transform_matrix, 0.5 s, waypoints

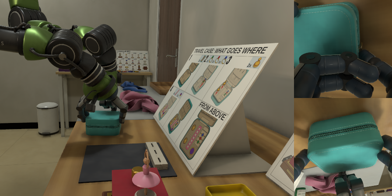R 467 0 850, -7 53 -85, -100 -2 7, 91, tips 0 -52 145, 12 57 146, -12 56 146. L 470 60 842, 6 -24 -97, 13 96 -23, 0, tips 0 30 146, 12 22 98, -12 22 98. Base. Camera 633 -632 1040, -6 98 -20, 100 7 3
right matrix: -0.021 -0.997 -0.069 0.467 -0.848 -0.019 0.529 0.000 -0.529 0.069 -0.846 0.850; gripper: 0.091; thumb: 0.000 -0.052 0.145; index: 0.012 0.057 0.146; middle: -0.012 0.056 0.146
left matrix: -0.989 0.132 0.064 0.470 0.113 0.964 -0.240 0.060 -0.093 -0.230 -0.969 0.842; gripper: 0.000; thumb: 0.000 0.030 0.146; index: 0.012 0.022 0.098; middle: -0.012 0.022 0.098
base: 0.000 0.000 0.000

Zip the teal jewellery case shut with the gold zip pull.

right matrix: -0.023 -0.998 -0.058 0.468 -0.849 -0.011 0.528 0.000 -0.528 0.061 -0.847 0.850; gripper: 0.076; thumb: 0.000 -0.026 0.143; index: 0.012 0.030 0.146; middle: -0.012 0.029 0.146
left matrix: -0.929 -0.321 0.183 0.442 -0.363 0.888 -0.281 0.058 -0.072 -0.327 -0.942 0.844; thumb: 0.000 0.027 0.146; index: 0.012 0.021 0.098
